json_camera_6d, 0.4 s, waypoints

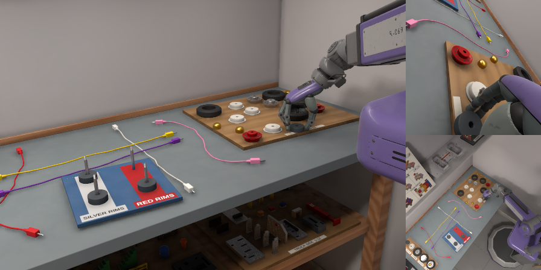R 272 -27 1177, 3 93 37, -99 -3 15, 37, tips 15 21 122, 24 73 123, 6 73 123, -9 32 78, -18 32 70. Base. Camera 447, -3 -93 -37
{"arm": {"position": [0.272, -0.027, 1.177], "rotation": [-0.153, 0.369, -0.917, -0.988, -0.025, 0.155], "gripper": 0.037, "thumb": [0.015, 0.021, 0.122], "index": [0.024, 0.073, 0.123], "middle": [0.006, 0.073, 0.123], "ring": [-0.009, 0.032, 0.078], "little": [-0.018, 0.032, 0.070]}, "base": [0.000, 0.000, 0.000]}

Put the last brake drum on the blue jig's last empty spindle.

{"arm": {"position": [0.271, -0.033, 1.175], "rotation": [-0.153, 0.369, -0.917, -0.988, -0.026, 0.155], "gripper": 0.018, "thumb": [0.018, 0.047, 0.113], "index": [0.022, 0.057, 0.120], "middle": [0.006, 0.058, 0.119], "ring": [-0.008, 0.030, 0.071], "little": [-0.015, 0.031, 0.063]}, "base": [0.000, 0.000, 0.000]}
